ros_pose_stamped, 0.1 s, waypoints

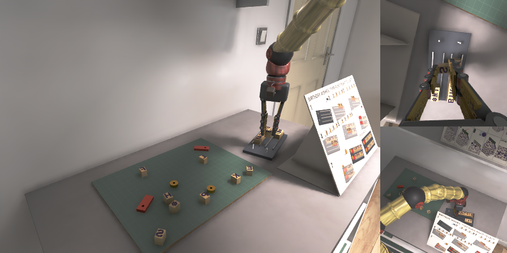R 583 -452 83, 0 0 -100, 97 23 0, 23. Base. Camera 307 345 445, 59 -70 -40, -77 -64 -1
pose: {position: {x: 0.5826, y: -0.4515, z: 0.0829}, orientation: {x: -0.619, y: -0.786, z: 0.000, w: 0.003}}
gripper: {position: 0.0234}
base: {forward: 0.0000, left: 0.0000, turn_left: 0.000}

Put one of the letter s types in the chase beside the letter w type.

pose: {position: {x: 0.5750, y: -0.5171, z: 0.0737}, orientation: {x: -0.671, y: -0.741, z: 0.005, w: -0.001}}
gripper: {position: 0.0206}
base: {forward: 0.0006, left: 0.0001, turn_left: 0.001}
